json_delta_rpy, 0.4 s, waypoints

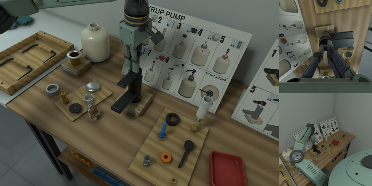R 781 -122 185, 0 0 -100, -100 -1 0, 9. Camera 384 -428 589, 56 39 -73, 62 -78 5

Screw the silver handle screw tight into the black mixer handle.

{"arm": {"position": {"x": 5.1, "y": -2.4, "z": 0.0}, "rotation": {"roll": 0.0, "pitch": 0.0, "yaw": -53.0}, "grip": 0.00}}
